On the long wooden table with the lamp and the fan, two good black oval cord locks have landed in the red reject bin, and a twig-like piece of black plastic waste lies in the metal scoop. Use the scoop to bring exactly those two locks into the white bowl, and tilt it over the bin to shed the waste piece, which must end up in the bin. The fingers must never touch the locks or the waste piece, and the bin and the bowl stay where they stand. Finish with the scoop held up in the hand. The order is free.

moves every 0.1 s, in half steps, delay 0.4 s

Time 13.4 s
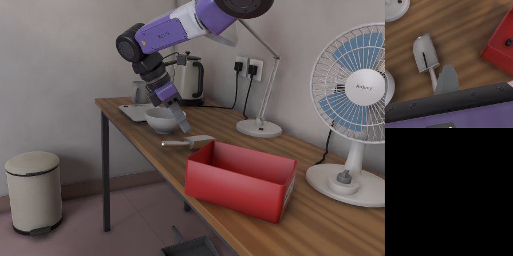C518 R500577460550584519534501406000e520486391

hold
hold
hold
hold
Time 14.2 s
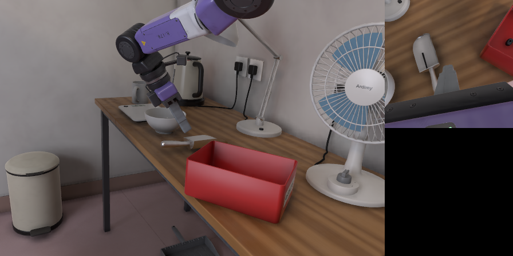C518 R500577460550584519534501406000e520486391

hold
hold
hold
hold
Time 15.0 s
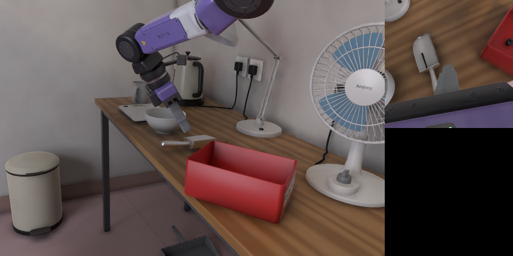C518 R500577460550584519534501406000e520486391

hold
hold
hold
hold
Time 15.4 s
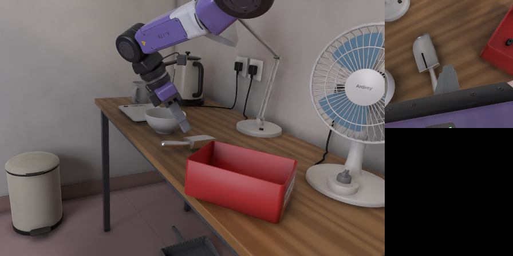C518 R500577460550584519534501406000e520486391

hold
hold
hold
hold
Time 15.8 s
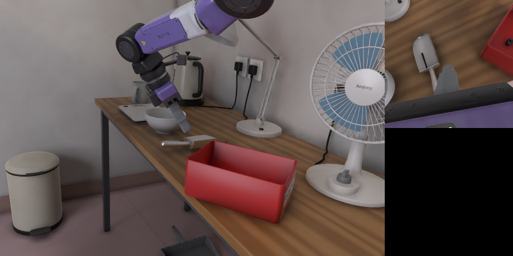C518 R500577460550584519534501406000e520486391

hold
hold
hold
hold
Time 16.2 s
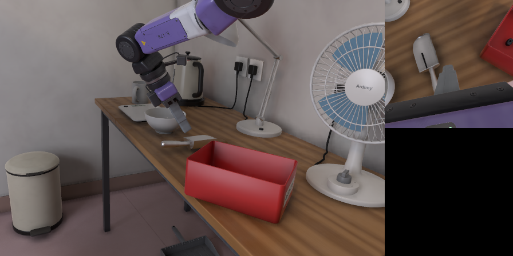C518 R500577460550584519534501406000e520486391

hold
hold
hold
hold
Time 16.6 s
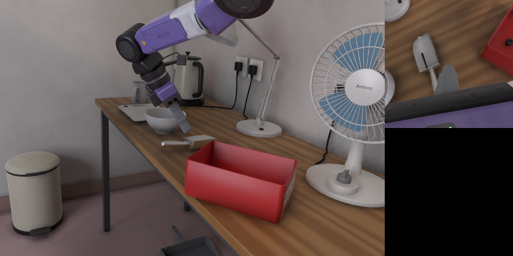C518 R500577460550584519534501406000e520486391

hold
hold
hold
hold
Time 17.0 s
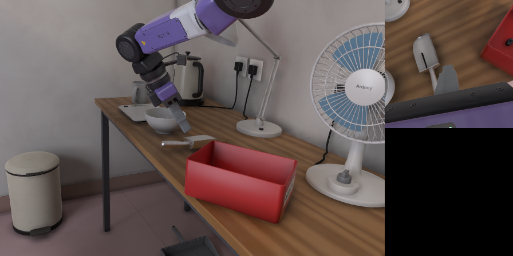C518 R500577460550584519534501406000e520486391

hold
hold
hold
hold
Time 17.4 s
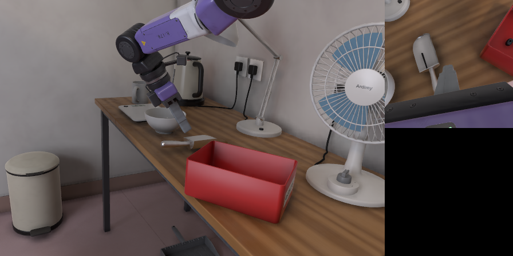C518 R500577460550584519534501406000e520486391

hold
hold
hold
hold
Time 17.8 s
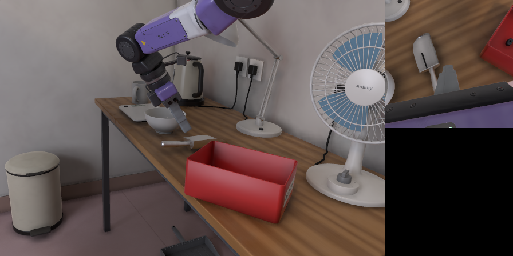C518 R500577460550584519534501406000e520486391

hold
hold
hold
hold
